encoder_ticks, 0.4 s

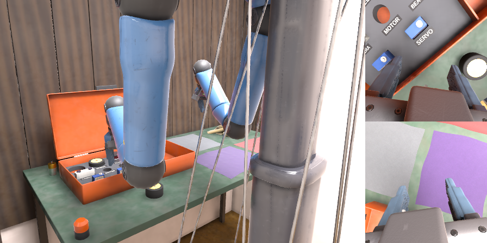R joints 18 11 122 -24 -113 39, 462 -427 244, 16 -44 -88, -94 -34 0, 63. L joints -20 3 110 5 -101 -36, 459 58 111, 17 -15 -97, -84 -54 -6, 78. Torso joints 735. Base. Camera -341 534 492, 69 -68 -24, -70 -72 1
2253,2175,3438,1776,762,2488,63,1822,2083,3298,2106,900,1639,78,735,0,0,2048

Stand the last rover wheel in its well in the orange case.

2253,2175,3438,1776,762,2488,63,1717,1987,3397,2070,961,1904,78,735,0,0,2048
